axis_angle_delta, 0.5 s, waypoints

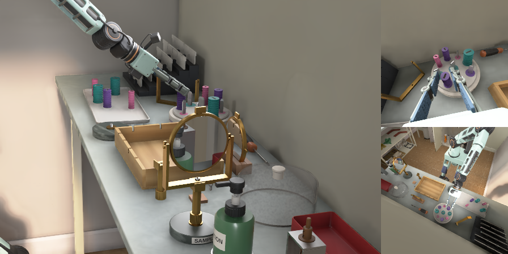R 668 247 116, 80 7 -60, 9 -100 1, 34. Base. Camera 190 -1550 678, 26 90 -35, 96 -26 3

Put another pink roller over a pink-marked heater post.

position: -2.7 3.9 6.1; rotation: -0.07 0.88 0.47 1.9; gripper: 3.2
base: 0.0 0.0 0.0
